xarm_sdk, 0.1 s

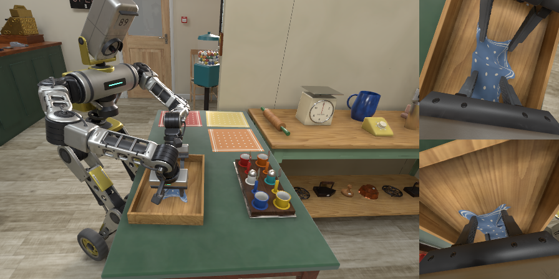R 544 -210 22, -18 36 -91, -89 -45 0, 53. L 499 -137 22, 22 -35 -91, -84 -54 0, 48. Base. Camera 907 -696 543, -38 80 -46, 89 45 4
right.set_servo_cartesian([544.0, -209.7, 22.1, -179.9, 23.9, -63.0])
right.set_gripper_position(411)
left.set_servo_cartesian([498.9, -136.6, 22.2, -179.8, -24.3, -57.5])
left.set_gripper_position(374)
base.move(0.0, 0.0, 0.0)

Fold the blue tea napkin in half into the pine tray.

right.set_servo_cartesian([544.0, -209.7, 9.6, -180.1, 23.9, -63.0])
right.set_gripper_position(410)
left.set_servo_cartesian([499.0, -136.7, 9.7, -179.9, -23.9, -57.4])
base.move(-0.2, 0.0, 0.0)
